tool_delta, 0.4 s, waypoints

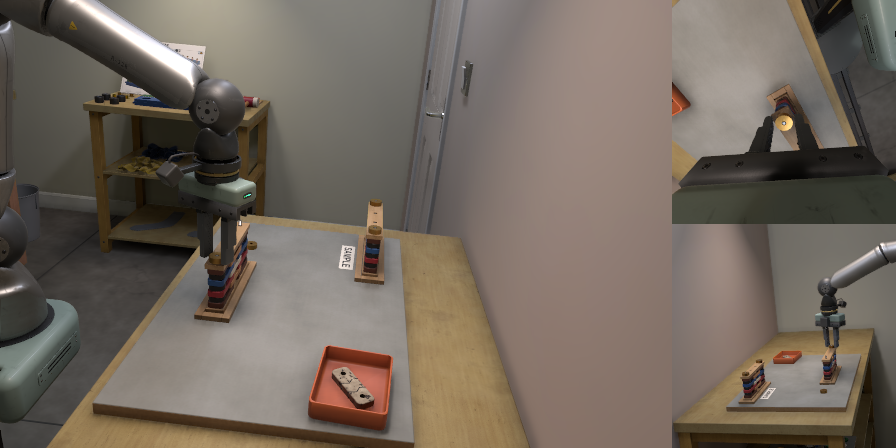R -153 376 769, 0 100 0, -87 0 49, 31. Base. Camera 501, 3 38 93, 100 -8 0

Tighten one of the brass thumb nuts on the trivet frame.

R500500500500500398500 B500500500
